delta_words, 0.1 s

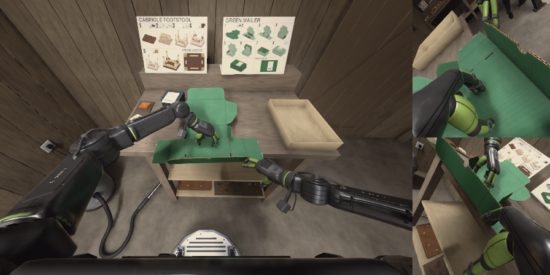R 202 548 266, -19 95 25, -57 -31 76, 96, tips 15 -9 124, 24 104 125, 6 104 126, -10 40 66, -21 39 60. L -1 531 426, 1 100 2, -100 0 1, 55, tips 15 -12 124, 24 -80 126, 6 -82 125, -10 -40 66, -22 -39 59. Base. Head 0 49. Camera 1408, 0 75 66, 100 0 0

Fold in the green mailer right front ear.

R right 1 up 7 away 26 tipaway 0 close 12t500505500i500495500m500496499r499500500l501500500 L left 2 down 11 near 2 tipaway 0 close 1t503499500i500498500m500500500r500500500l500500500 B500500500 E500499
